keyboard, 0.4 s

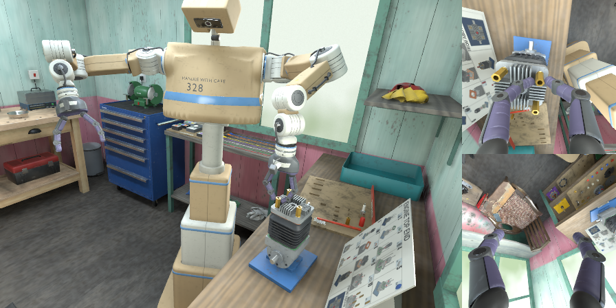R -475 307 825, 30 89 -34, 94 -22 25, 120, tips 0 -68 146, 0 68 147. L 174 417 723, 0 100 0, -86 0 51, 16, tips 0 18 146, 0 -15 146. Base. Camera 1519, 2 36 93, 100 -6 0

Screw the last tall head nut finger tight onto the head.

L> r11 z5 index 0 -1 0
